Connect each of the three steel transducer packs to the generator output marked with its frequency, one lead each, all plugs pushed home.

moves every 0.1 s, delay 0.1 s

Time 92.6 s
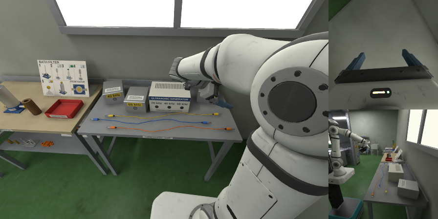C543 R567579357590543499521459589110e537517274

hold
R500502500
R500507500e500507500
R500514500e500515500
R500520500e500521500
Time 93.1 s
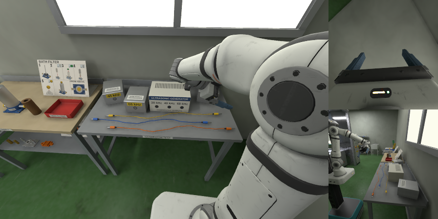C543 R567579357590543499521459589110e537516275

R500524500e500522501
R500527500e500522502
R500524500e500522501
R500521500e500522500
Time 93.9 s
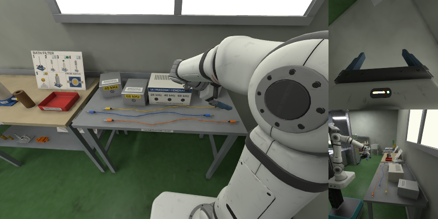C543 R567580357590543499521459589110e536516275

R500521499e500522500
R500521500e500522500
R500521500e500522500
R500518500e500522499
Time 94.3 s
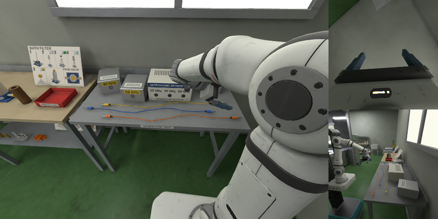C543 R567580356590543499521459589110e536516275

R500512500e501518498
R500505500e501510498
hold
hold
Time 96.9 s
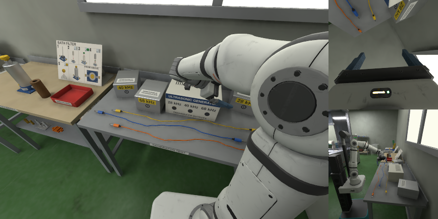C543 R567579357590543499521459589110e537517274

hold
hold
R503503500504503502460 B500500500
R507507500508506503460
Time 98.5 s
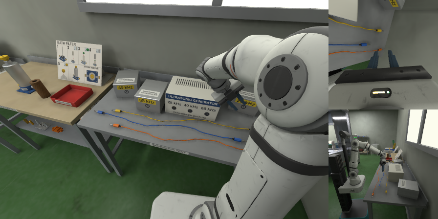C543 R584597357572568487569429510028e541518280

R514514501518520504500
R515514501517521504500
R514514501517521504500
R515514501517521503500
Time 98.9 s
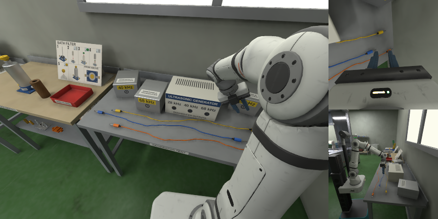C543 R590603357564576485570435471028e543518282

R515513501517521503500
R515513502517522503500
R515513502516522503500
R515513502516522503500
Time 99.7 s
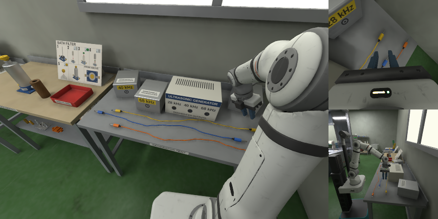C543 R603615359548587488534469411028e549520287

R519516505515523502500
R520517506514522503500
R519518507512519502500
R517517508509516501500
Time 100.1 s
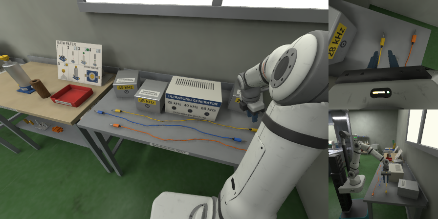C543 R611621361542590492503490401028e554522292

R512515507506511501500
R508513507504506501500
R505508504
R503504503
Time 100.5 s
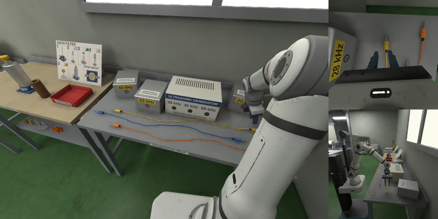C543 R616628364539592494486499401028e559524297

hold
hold
hold
R502504496500501500500
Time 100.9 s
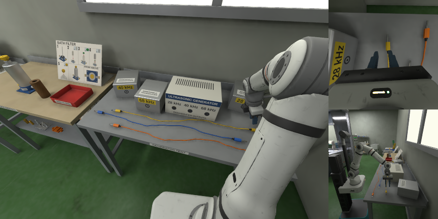C543 R617629365539592494485500401028e559525298

R504509492500502500500
R506514489500503500500
R507517489500503500500
R508520492
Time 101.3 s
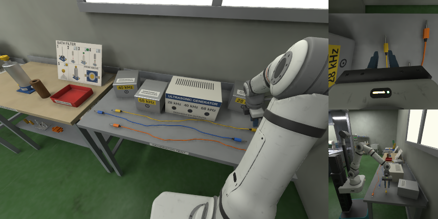C543 R618632362539592493483500401028e560525298

R508521496
R505518498
R503513498
R502508499
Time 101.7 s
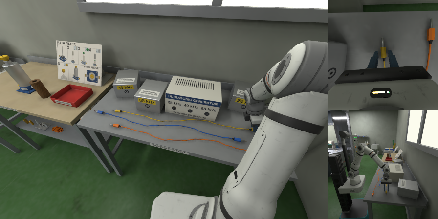C543 R621641360539592492481500402028e564528301

R501504500
R501501500
hold
R500500500500500500472
hold
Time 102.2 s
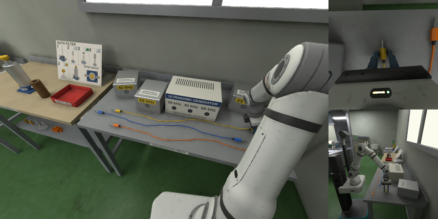C543 R622643360539592492481500402028e565528302

hold
hold
hold
hold
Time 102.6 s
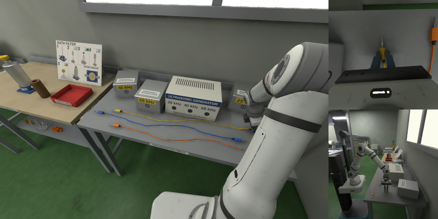C543 R622643360539592492481500402016e564528302

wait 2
R498491500500496500500
R494481499500490500500
R483475498500484500500
R471477496500480500500
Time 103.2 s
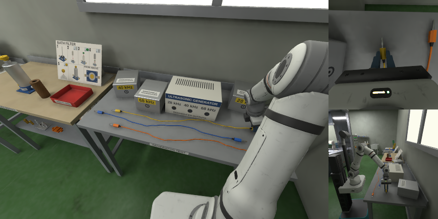C543 R621639360539592495488500401015e563527299

R457482495500478500500
R446488493500477500500
R440495493500477500500
R439499494500478501500
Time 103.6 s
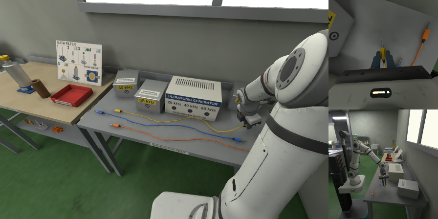C543 R604632358539592507518500402015e552520287

R438501496500478501500
R438501498500477501500
R437502501500475501500
R437502504500475501500
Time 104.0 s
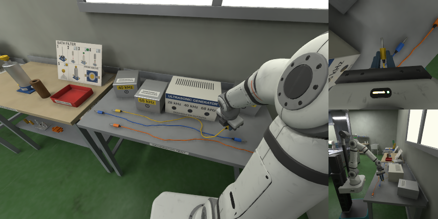C543 R579631356535592520549500413015e544517275

R438502508500474501500
R440501511499474501500
R442501514499474501500
R445502516500474501500
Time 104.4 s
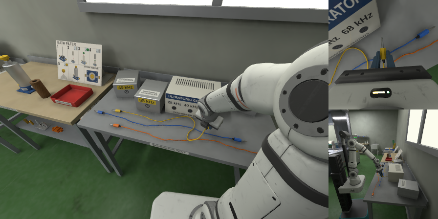C543 R554632359526592531577500436015e540516271

R455502517500477501500
R468501516500482500500
R481500515500488501500
R490500512500492501500
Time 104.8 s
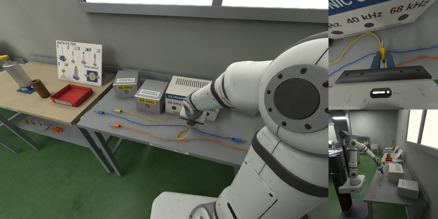C543 R536632365515592537593499464015e538517275

R496500508500495500500
R499500505
R500500503501499500500
hold
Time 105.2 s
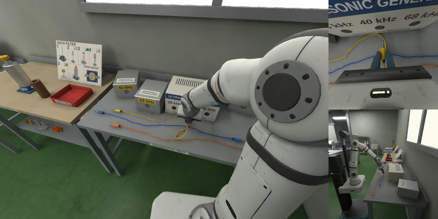C543 R533632369512592538596500472015e538517277

hold
hold
R500500506
R501500513500499500500
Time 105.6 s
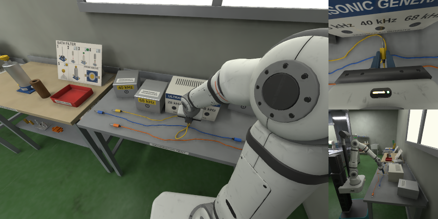C543 R533633369511592538596500472015e538517277

R502500514
R503499512
R504499510
R504500512
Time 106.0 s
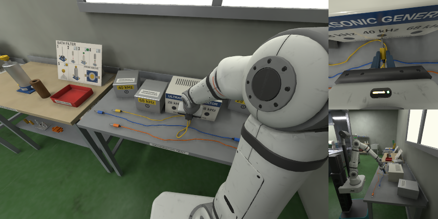C543 R534632375511592538596500473015e537518282

R503500513
R504500514
R504499514
R504500515
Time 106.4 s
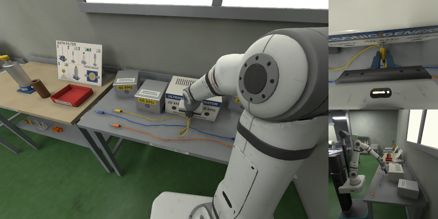C543 R535633380511592538596500473015e538519286

R504500515
R504500514
R502500509
R502500507
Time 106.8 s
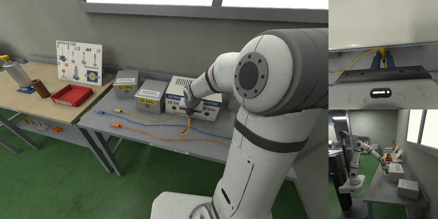C543 R536633383510592537596500473015e538520289

hold
hold
R501500502
R500500498
R499500497
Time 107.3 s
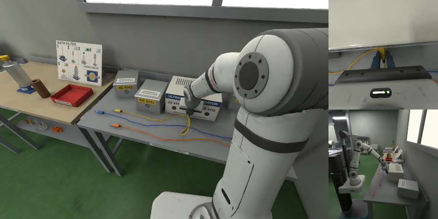C543 R536633382511592538596500473015e538520289

hold
hold
R499499497499500500513
hold
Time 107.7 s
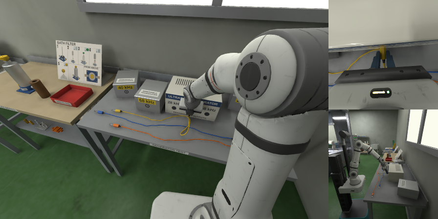C543 R536633382511592539596500473015e537520288

hold
hold
R500500500
hold
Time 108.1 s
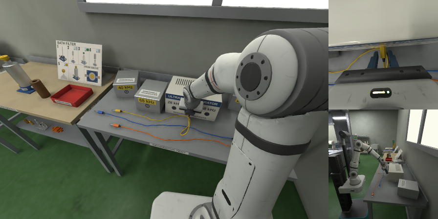C543 R536633382511592538596500473028e537520288

hold
R499489495
R499478490500503500500
R503470484501510500500
R509472482500518500500
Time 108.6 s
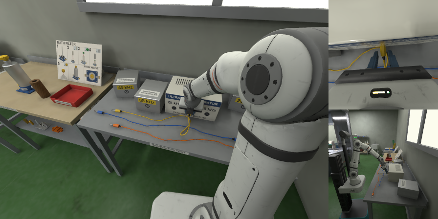C543 R536628380511592538596500472028e538519283

R520482481500524500500
R529493480500527500500
R535500480500528500500
R536502480500528500500
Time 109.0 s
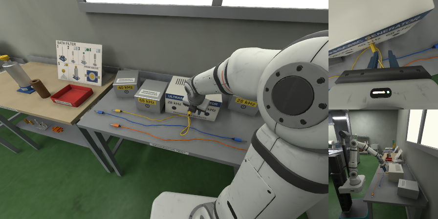C543 R543620372522592533582500443028e539517274

R536503481499529500500
R537504480499529500500
R537505480500529500500
R537506480500528500500
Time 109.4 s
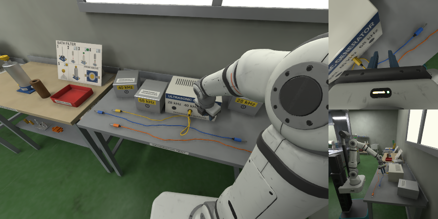C543 R558622364533592521553500415028e540517273

R537507480500528500500
R537508481500529500500
R536509480500529500500
R535510481499528500500
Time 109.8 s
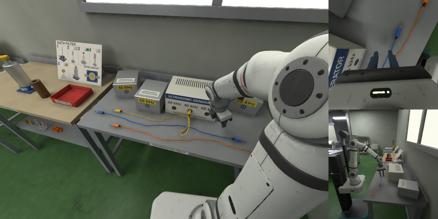C543 R573625355538592506514501401028e542517276

R530512483499524500500
R523513487500519499500
R516512491500513499500
R511510494500508500500
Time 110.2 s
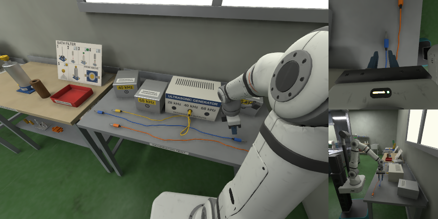C543 R586629348538592492479500402028e546518281

R506507497500505500500
R502505499
R500502500
hold
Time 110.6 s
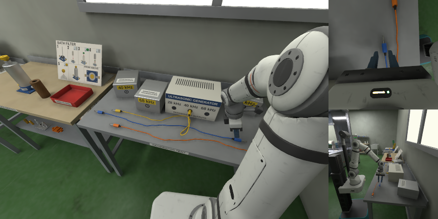C543 R589633347537592489471500404028e547519284

hold
R503504497500498500500
R505509495500497500500
R507515494500497500500
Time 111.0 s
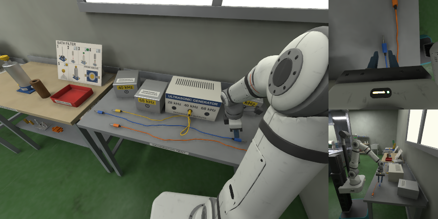C543 R589633346538592489472500404028e548519284

R506519496
R505518498
R504513499
R502508499
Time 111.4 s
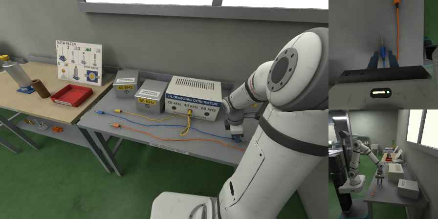C543 R592640344538592490474500403028e549520288

R501505500
hold
R500500500
R500499499500500500472
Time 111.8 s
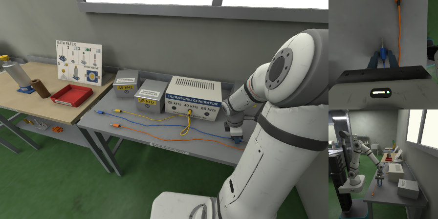C543 R592643344538592490474500403028e550521290

hold
R500500500
hold
hold
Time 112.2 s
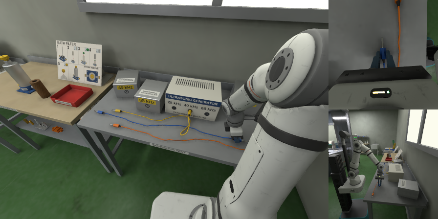C543 R592643344538592490474500403016e550521290

hold
R499492501500495500500
R497485502500490500500
R493480503500484500500
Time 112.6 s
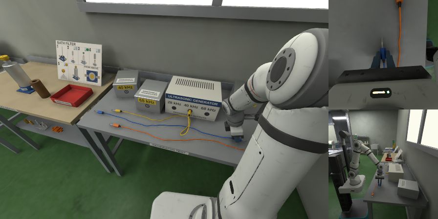C543 R592641345538592492479500402015e550520288

R489481504500480500500
R484484506500476500500
R481487508500475500500
R478492509500474500500
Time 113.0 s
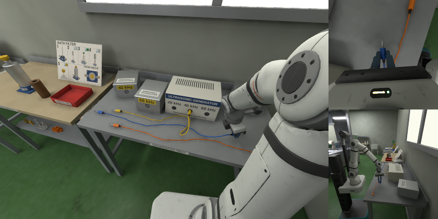C543 R587634347539592504509500400015e546518279

R477494509500474500500
R476497508500474500500
R475498509500474500500
R474500509500474500500
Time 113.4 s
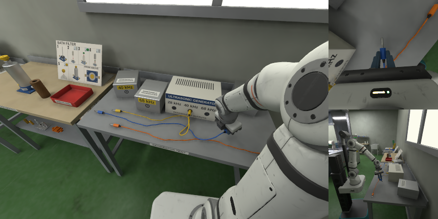C543 R577632350535592518545500411015e543516272

R473501509500474500500
R473501510500474501500
R474501511500474501500
R475500512500474500500
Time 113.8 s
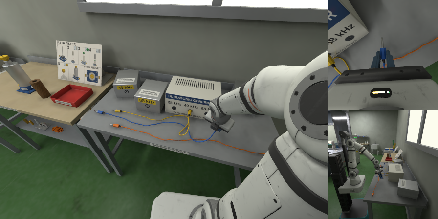C543 R566632354526592529575500433015e542516268

R476500512500474500500
R480501512500478500500
R486501512500482500500
R492500511500487500500
